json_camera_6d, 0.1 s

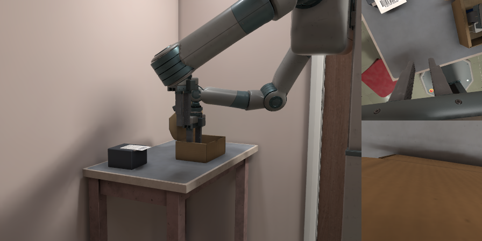R 57 142 1744, -1 99 13, 47 -11 87, 65. L 9 7 1521, 0 99 13, 62 -10 78, 30. Base. Camera 392, 0 -99 -13
{"right": {"position": [0.057, 0.142, 1.744], "rotation": [-0.882, -0.068, 0.467, 0.472, -0.112, 0.875], "gripper": 0.065}, "left": {"position": [0.009, 0.007, 1.521], "rotation": [-0.784, -0.085, 0.615, 0.621, -0.103, 0.777], "gripper": 0.030}, "base": [0.000, 0.000, 0.000]}

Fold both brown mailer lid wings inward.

{"right": {"position": [0.060, 0.100, 1.740], "rotation": [-0.875, -0.186, 0.447, 0.471, -0.117, 0.874], "gripper": 0.065}, "left": {"position": [0.007, -0.002, 1.536], "rotation": [-0.683, -0.087, 0.725, 0.730, -0.078, 0.679], "gripper": 0.030}, "base": [0.000, 0.000, 0.000]}
